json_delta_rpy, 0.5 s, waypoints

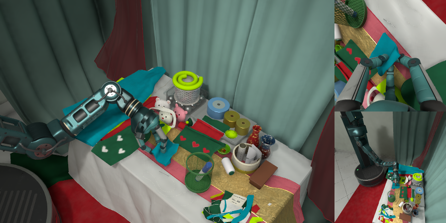R 633 158 18, 40 -25 -88, -75 47 -47, 7, tips 0 -13 154, 10 6 153, -9 5 153. Camera 627 -567 891, 3 72 -69, 100 -3 1

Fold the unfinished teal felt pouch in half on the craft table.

{"arm": {"position": {"x": 1.4, "y": 0.1, "z": -2.1}, "rotation": {"roll": 15.7, "pitch": 23.2, "yaw": 3.1}, "grip": 0.00, "thumb": {"thumb_x": 0.0, "thumb_y": 4.2, "thumb_z": -1.6}, "index": {"index_x": -1.0, "index_y": -0.8, "index_z": -0.5}, "middle": {"middle_x": 1.0, "middle_y": -0.3, "middle_z": -0.4}}}
